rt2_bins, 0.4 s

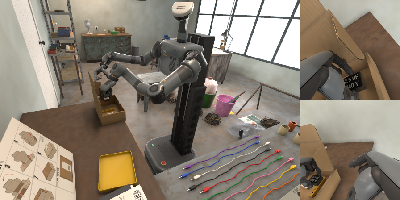R 553 -252 150, -11 76 -64, 99 13 -1, 69, tips 16 -13 122, 29 101 125, 6 43 75, -13 40 67. L 563 -63 90, -1 0 -100, -95 -33 1, 17, tips 15 -22 123, 25 -68 124, 6 -45 64, -14 -43 56. Base. Camera 686 892 614, -38 -78 -49, -91 41 4

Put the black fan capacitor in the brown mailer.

0 128 128 128 128 128 128 71 128 128 128 128 128 128 128 128 128 128 128 128 128 127 83 128 128 128 248 129 128 128 128 128 128 128 128 128 128 128 128 128 128 128
